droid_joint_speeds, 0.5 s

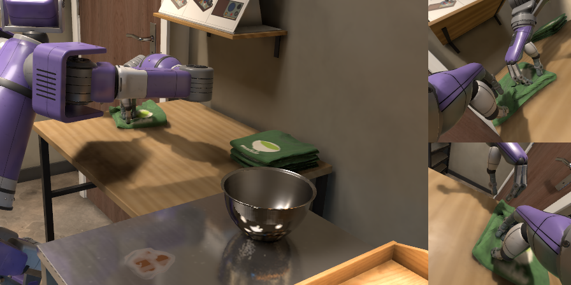R joints 119 34 -93 114 63 -54 35, 489 27 25, 0 0 -100, 60 80 1, 24, tips 15 27 125, 21 66 125, 4 66 125, -12 67 122. L joints 96 73 -73 123 77 -23 0, 511 144 66, 29 -32 -90, -60 68 -43, 28, tips 15 -26 124, 21 -68 126, 4 -68 125, -13 -68 122. Torso joints 306. Base. Camera -787 -1171 628, 78 51 -36, 57 -82 5

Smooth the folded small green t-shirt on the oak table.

[0.00, 0.00, 0.00, 0.00, 0.00, 0.00, 0.00, 0.74, -0.001, 0.001, -0.002, 0.000, 0.000, 0.000, 0.000, 0.000, 0.000, 0.000, 0.000, 0.000, -0.45, -0.12, 0.36, 0.37, -1.60, -0.57, 1.62, 0.71, 0.000, 0.000, 0.000, 0.000, 0.000, 0.000, 0.000, 0.000, 0.000, 0.000, 0.000, 0.000, 0.000, 0.000, 0.000, 0.000]
